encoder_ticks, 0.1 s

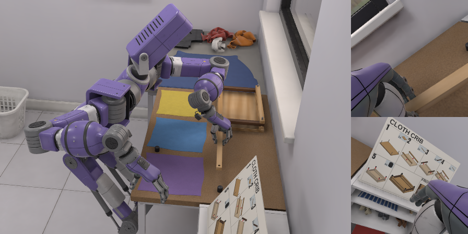R joints 118 119 -70 123 97 -67 6, 336 -466 203, 0 0 -100, 100 0 0, 96, tips 15 -12 123, 21 106 124, 4 106 125, -13 107 122. L joints 115 36 -92 132 47 -102 107, 449 74 79, 1 0 -100, -97 -25 -1, 17, tips 14 -29 125, 24 -60 125, 6 -61 125, -10 -42 56. Torso joints 367. Base. Camera 766 -1519 1209, -27 80 -53, 94 33 3
3389,3400,1248,3446,3151,1290,2114,96,15,-12,123,21,106,124,4,106,125,-13,107,122,3354,2456,1004,3551,2584,889,3265,17,14,-29,125,24,-60,125,6,-61,125,-10,-42,56,367,0,0,2048

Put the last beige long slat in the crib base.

3389,3400,1247,3447,3151,1291,2114,96,15,-12,123,21,106,124,4,106,125,-13,107,122,3385,2514,1020,3524,2606,934,3191,2,17,-51,118,22,-50,122,6,-52,121,-10,-42,56,368,0,0,2048
